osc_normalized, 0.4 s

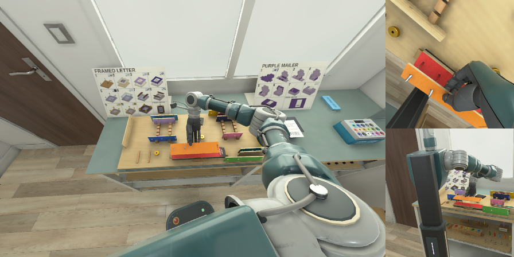R 411 -108 878, -92 28 -28, 30 0 -96, 0, tips 16 41 124, 21 55 126, 5 55 125, -12 54 121, -27 51 109. Base. Head -18 56. Camera 122 -26 1465, 53 -17 -83, -31 -95 0

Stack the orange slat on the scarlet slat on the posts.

[-0.005, 0.001, -0.174, -0.052, -0.163, 0.000, 1.00, 0.000, 0.000, 0.000, 0.000, 0.000, 0.000, 0.000, 0.000, 0.000, 0.000, 0.000, 0.000, 0.000, 0.000, 0.000, 0.000, 0.000, 0.000, 0.000, 0.000]
